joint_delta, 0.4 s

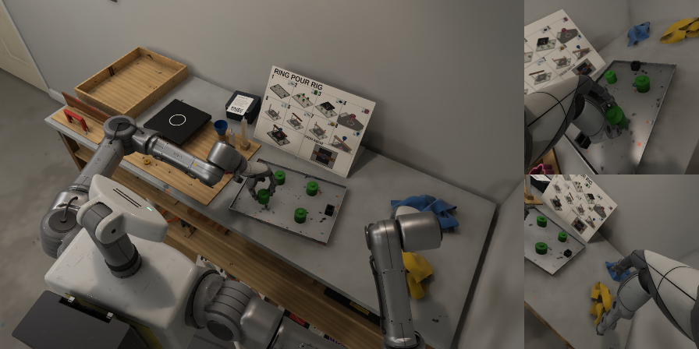R joints -12 78 56 127 90 -99 25, 397 -556 1124, 0 0 -100, 100 0 0, 104, tips 9 -10 133, 26 112 135, 7 113 135, -11 43 72. L joints 81 33 -77 117 54 -59 74, 543 -139 935, -16 -17 -97, -77 64 1, 33, tips 14 -25 134, 26 -75 135, 7 -75 135, -11 -47 60. Torso joints 648. Base. Camera -206 -425 2002, 60 23 -77, 35 -93 0

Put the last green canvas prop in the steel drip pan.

R500499500500500500500500t500500500i500500500r500500500 L486480492486469501509485t503469490i498518495m500514495r500501500 B500500500
